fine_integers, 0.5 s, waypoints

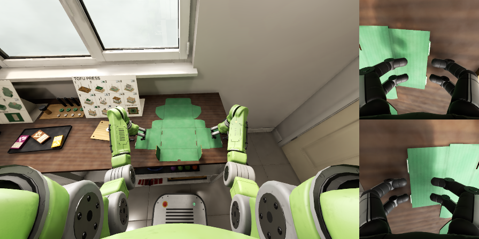R 507 -261 15, 0 18 -98, -2 98 18, 44, tips 18 -30 131, 18 30 130, -18 30 130, -18 -30 131. L 496 274 15, 0 -18 -98, -2 98 -18, 44, tips 18 30 131, 18 -30 131, -18 -30 131, -18 30 131. Base. Head 0 54. Camera 105 0 765, 59 0 -81, 0 -100 0
50741,-26106,1548,361,-31272,-2792,4397,1841,-3009,13056,1842,2988,13024,-1842,2989,13024,-1842,-2986,13079,49581,27383,1493,302,-31277,2777,4373,1845,3016,13063,1842,-2956,13068,-1842,-2956,13067,-1842,2992,13085,0,0,0,-9,9430

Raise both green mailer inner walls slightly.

50881,-25906,1472,360,-31254,-2788,4362,1842,-2934,13047,1842,2997,13015,-1842,2997,13015,-1842,-3008,13133,49826,27382,1398,308,-31262,2764,4359,1843,2921,13045,1842,-2902,13070,-1842,-2901,13070,-1842,3051,13123,8,-2,0,-18,9428
